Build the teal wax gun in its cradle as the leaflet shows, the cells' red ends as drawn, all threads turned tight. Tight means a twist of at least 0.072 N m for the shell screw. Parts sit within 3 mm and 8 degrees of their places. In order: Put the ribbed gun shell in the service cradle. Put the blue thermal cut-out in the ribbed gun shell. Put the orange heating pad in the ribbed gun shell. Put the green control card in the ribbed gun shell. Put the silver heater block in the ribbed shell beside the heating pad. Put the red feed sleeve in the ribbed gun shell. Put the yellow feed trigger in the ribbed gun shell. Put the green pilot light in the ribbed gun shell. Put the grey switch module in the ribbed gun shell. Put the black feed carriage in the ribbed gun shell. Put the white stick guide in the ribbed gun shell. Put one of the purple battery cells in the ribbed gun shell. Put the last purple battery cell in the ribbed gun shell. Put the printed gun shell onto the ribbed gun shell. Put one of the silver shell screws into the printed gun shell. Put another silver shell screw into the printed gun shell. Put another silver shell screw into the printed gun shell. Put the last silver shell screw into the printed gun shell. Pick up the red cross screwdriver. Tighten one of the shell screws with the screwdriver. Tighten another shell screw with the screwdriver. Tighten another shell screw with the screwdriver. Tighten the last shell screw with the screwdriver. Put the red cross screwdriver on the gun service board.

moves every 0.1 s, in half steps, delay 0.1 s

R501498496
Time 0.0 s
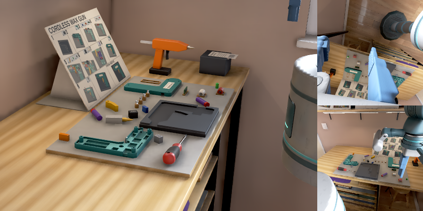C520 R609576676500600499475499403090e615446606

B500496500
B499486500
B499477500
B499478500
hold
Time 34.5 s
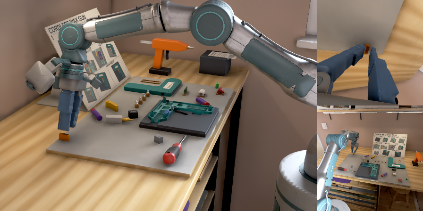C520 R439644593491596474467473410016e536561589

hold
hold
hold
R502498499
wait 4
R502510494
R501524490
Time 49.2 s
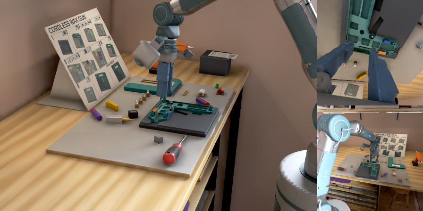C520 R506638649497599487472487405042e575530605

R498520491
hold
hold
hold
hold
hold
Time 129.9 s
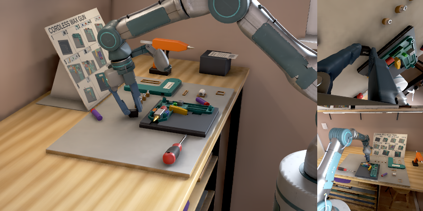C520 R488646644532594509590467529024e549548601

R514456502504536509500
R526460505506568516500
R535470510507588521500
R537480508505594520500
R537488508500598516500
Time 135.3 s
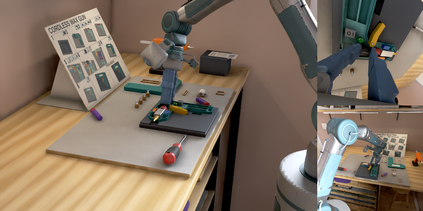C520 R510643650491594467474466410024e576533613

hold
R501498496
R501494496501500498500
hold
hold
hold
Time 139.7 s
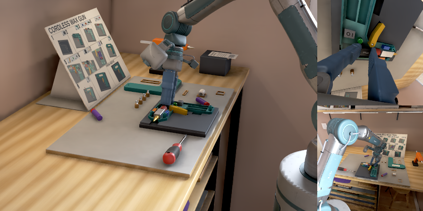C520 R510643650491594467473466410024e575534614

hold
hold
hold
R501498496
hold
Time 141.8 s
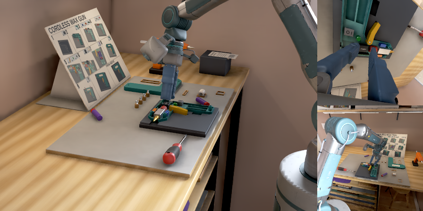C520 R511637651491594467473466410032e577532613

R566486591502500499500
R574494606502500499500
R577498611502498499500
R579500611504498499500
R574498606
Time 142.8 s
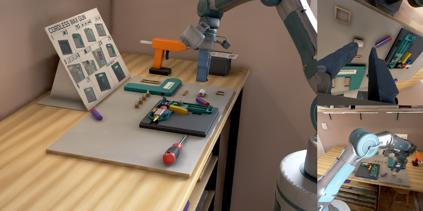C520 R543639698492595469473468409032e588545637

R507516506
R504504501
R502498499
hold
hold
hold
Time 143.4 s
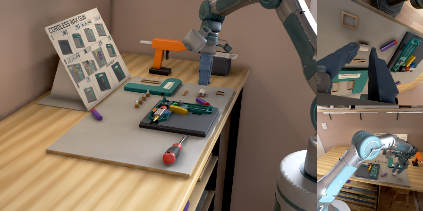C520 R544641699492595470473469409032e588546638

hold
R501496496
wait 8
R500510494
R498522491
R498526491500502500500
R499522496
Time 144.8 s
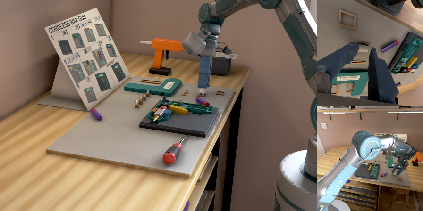C520 R543645698492595470473469409032e587546638

R501516498
R502510499
R502504499
hold
hold
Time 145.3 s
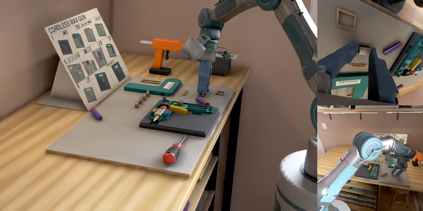C520 R543648698492595470473469409032e587547639

R501496498500500500488
hold
hold
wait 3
R503490497502500501490
R503480497
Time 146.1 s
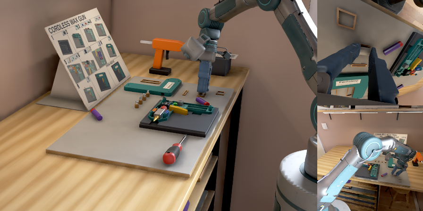C520 R543648698492595470472469409026e587547639

R501466496
R497458495
R486450477
R469450454
R448458425
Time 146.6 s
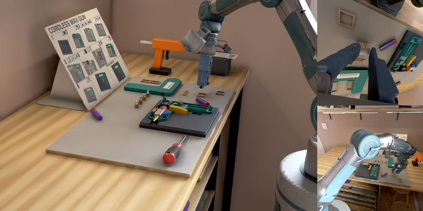C520 R541639696492595471472469409026e587542634

R434472409498498499500
R426486401
R426494401
R431498404
R437500414
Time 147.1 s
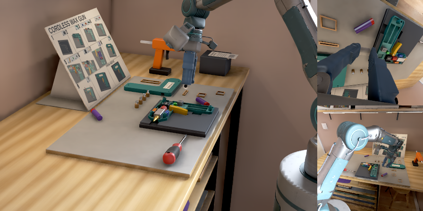C520 R524634673493595470473470409026e581535621

R448506427
R458512443
R475522464
R490526483
R499518496
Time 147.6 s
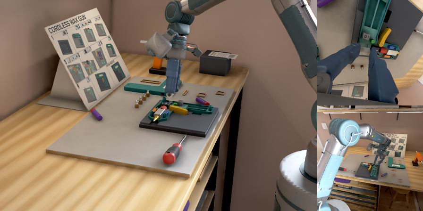C520 R513638659493595470473469409026e577534616

hold
hold
hold
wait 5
R503504497
R503510497
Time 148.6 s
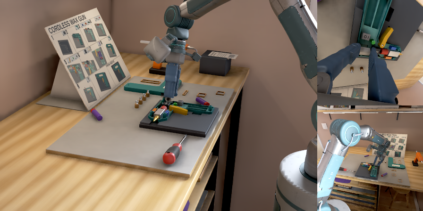C520 R513640659492595470473469409026e576535617

R503510497
R501506498
R501504498
R501504498
R502504499
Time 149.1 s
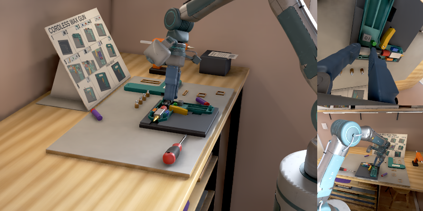C520 R513642659492595470473469409026e576535617

hold
hold
R501498496
hold
hold
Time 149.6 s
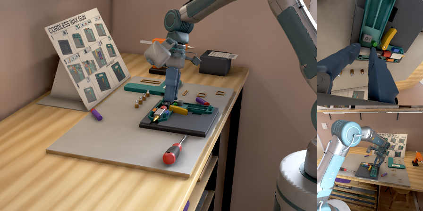C520 R513643659492595470473469409026e576536617

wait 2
R501500496
hold
R501500496499500502510
R501498496499500502503
hold
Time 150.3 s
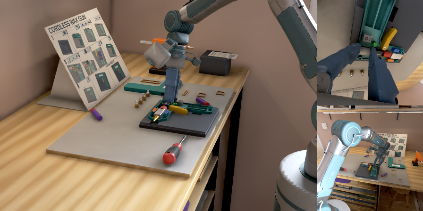C520 R513644659492595470473469409034e576536617

hold
hold
hold
R501496496
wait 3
R501490496
R501482496
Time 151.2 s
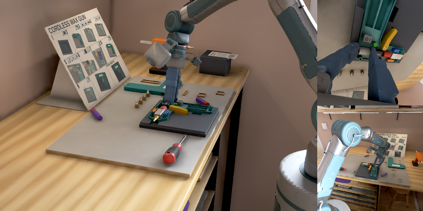C520 R513644659492595470473469409030e576535617

R501468496
R495460495500500500539
R473458484502492501500
R446464470506480502500
R417476456510470503500
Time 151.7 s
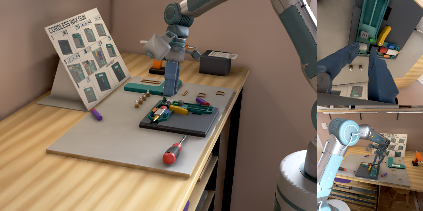C520 R508635656493595471479470407056e575534614

R400488447512464501500
R393494443512460501500
R391496443512460503500
R391498443510460503500
R393500445510460501500
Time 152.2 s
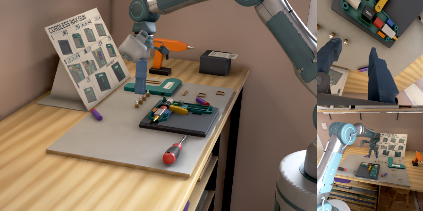C520 R484634645500598479508479403069e558543608

R399506447508462500500
R410510452508466500500
R428520461506472502500
R444526470504478501500
R466530482502486501500
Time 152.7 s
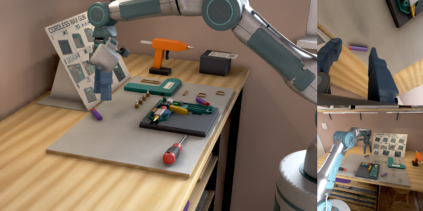C520 R460637633506599486537485408069e542559604

R482528489502494501500
R497518497
hold
hold
hold
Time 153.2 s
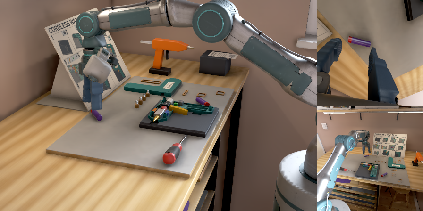C520 R457643632507599487541486410069e540563603

hold
hold
hold
R504498499
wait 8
R503510497
R504522495
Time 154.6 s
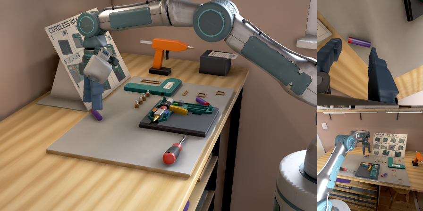C520 R457643632506599487541486410069e540562603

R504528495
R503524497
R502516499
R502510499
hold
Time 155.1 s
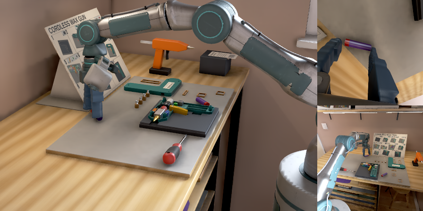C520 R457649631507599487541486410069e539564604

hold
hold
R501496498500500500488
hold
hold
hold
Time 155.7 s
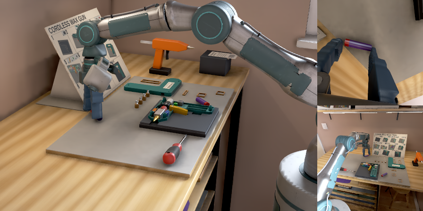C520 R457649631507599487541486410064e539564604

hold
hold
R502498499502500501491
hold
hold
R502490499
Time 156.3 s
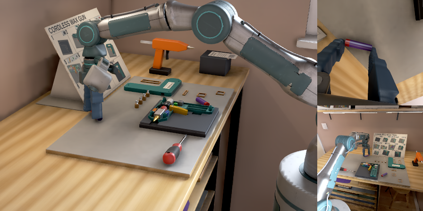C520 R457649631506599488541486410063e539564603

R502480499
R502466499
R509456498500498500500
R532444503500490500500
R562438509500482500500
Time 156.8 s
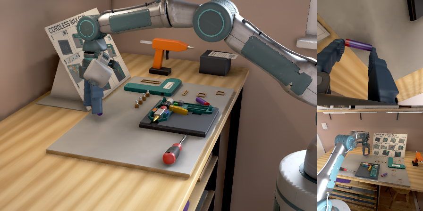C520 R458643631507599488542486410063e541559603

R597446517499474502500
R623464522502466501500
R639482524502462501500
R641492524502460499500
R641498524501460496500
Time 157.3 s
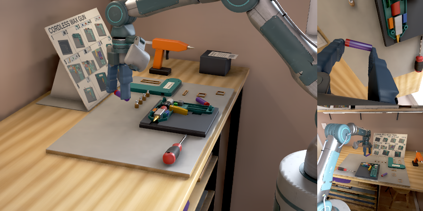C520 R485634636507599490565488425063e563536601

R641500524501460496500
R643498523501460498500
R641498523501460498500
R635500523501462496500
R627506523501464496500
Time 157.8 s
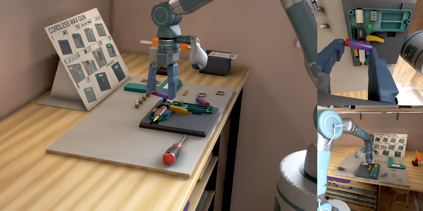C520 R520634642510599494587488452063e584523597

R607514519501470496500
R585522515501476496500
R552530508501484496500
R524532504
R506522500
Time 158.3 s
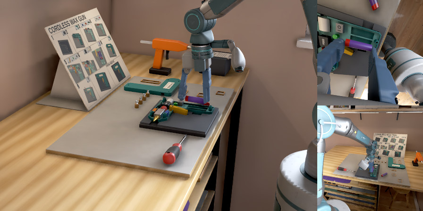C520 R542639646513599496595486472063e591520597

hold
hold
hold
hold
hold
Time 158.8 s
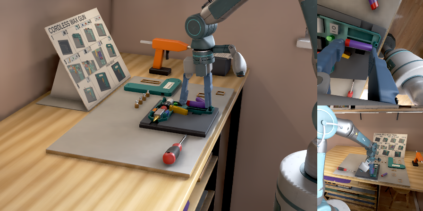C520 R542641646514599496595486472063e590520597

R499498498
hold
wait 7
R501502498
R502506499
R502508499
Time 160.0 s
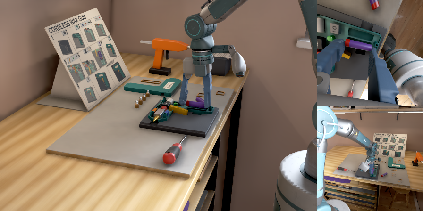C520 R541642646514599496595486472063e589521598

R502506499
R501504496
R501502496
R501502496
hold
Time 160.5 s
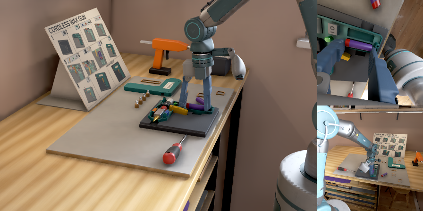C520 R542644646514599496595486472063e589521598

hold
R502496499
R502490499
hold
R501492496
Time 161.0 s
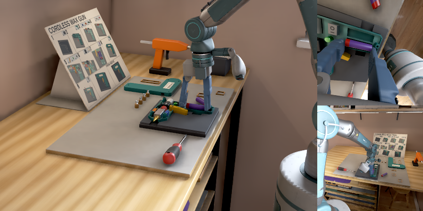C520 R542643647514599496595486472063e589521598

hold
hold
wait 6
R502500499
R502502499498500499500
R502504499
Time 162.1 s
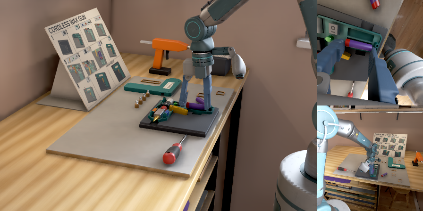C520 R542643646514599496595485472063e589521598

R501504498
hold
R501500496
hold
hold
hold
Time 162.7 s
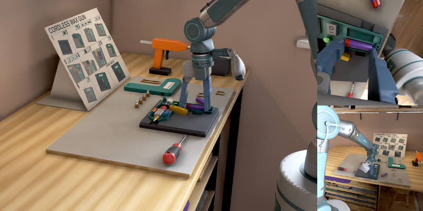C520 R542644646514599495595485472063e588521599

hold
R502498499
hold
R503498497500500500510
R503498497500500500504
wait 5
R501490498
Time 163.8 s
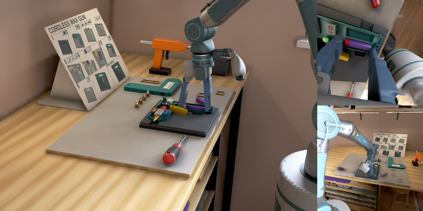C520 R542644646514599495595485472067e589521599

R501482498
R502470499
R503464503502506501503
R510472532502530501500
R519486566500560500500
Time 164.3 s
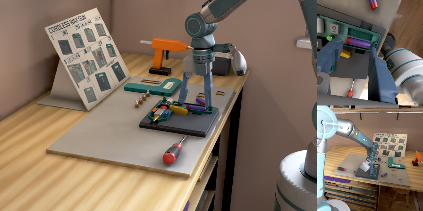C520 R542639647514599495594486469067e591520598

R525498590498578499500
R524500592498580499500
R522502577499570498500
R518506561499556498500
R512512541499538498500
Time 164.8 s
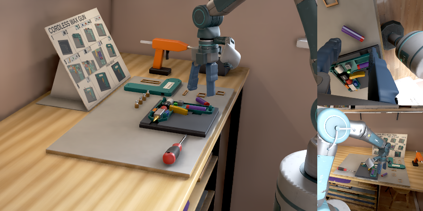C520 R547639668509599486557483420070e590526612

R507516527501524498500
R503512511
R504504501502504501500
R503498497
hold
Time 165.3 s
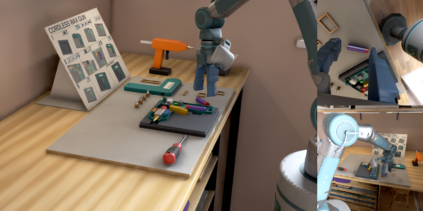C520 R549642673508599485544483412070e590528615

hold
hold
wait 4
R504510495
R504522493
R502526494
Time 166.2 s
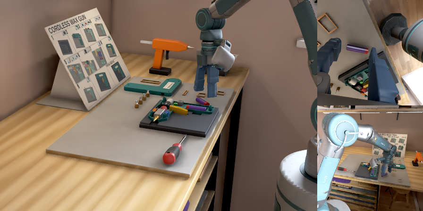C520 R549644672508599485544483412070e589528616

R501522498
R500516500
R502510499
hold
hold
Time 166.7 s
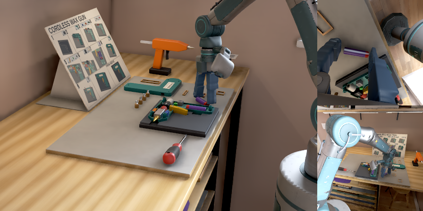C520 R549649672508599485544483412070e588530618

R501498498
R501498498500500500487
hold
hold
hold
hold
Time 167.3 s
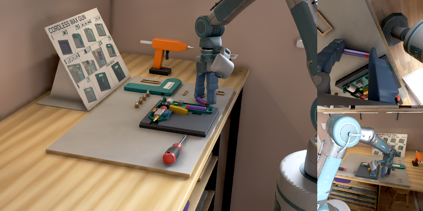C520 R549649672508599485544483412063e588530618

R501496498500500500492
hold
hold
hold
R503490497
R503480497
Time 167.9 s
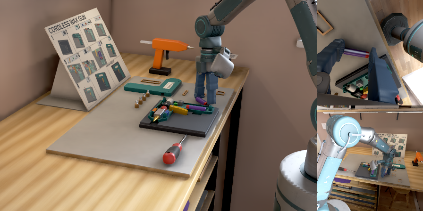C520 R549648672508598485544483412063e588530618

R503466497
R500458494499494502500
R494452476504466507500
R490452456507436512500
R489464441511418513500
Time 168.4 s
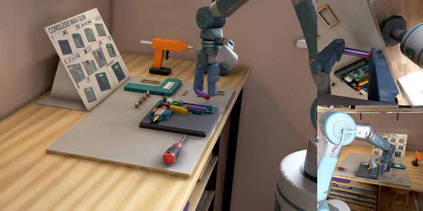C520 R548639668506599489563487424063e592524610

R489484441511418513500
R491500450509430511500
R492508462509444507500
R495518474505464504500
R498524485501482502500
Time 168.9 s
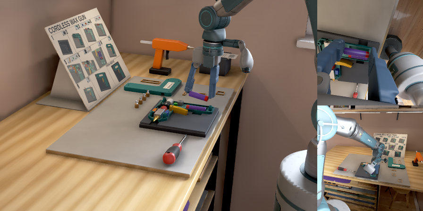C520 R545639657502600499595498469063e595519599

R500516494
hold
R501496498502500501500
hold
hold
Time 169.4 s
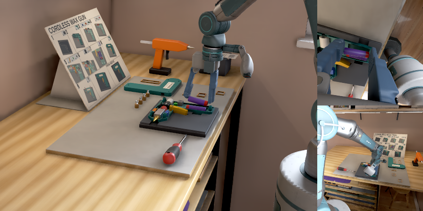C520 R545641657501600499596499471063e595519600

hold
hold
R503498497
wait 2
R502502499
R502506499
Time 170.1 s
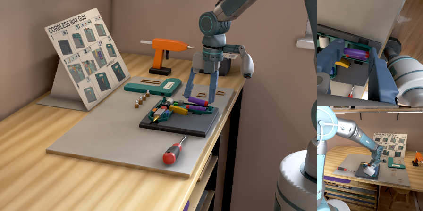C520 R545642657501600499596499471063e595519600

R502508499501500498500
R501504498
R501504498
R501504498
R502504499
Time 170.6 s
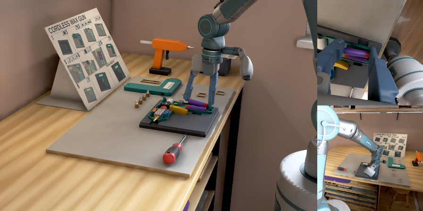C520 R545644657502600499596498471063e594520601

R502504499
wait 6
R503498497
hold
R503498497500500500510
R503498497500500500503
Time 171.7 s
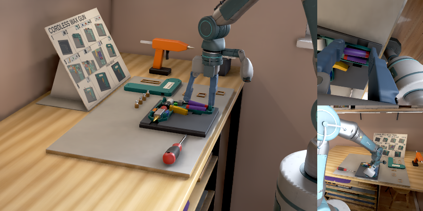C520 R545645657502600499596498471066e593520601

hold
hold
hold
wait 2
R501490498
R501482496
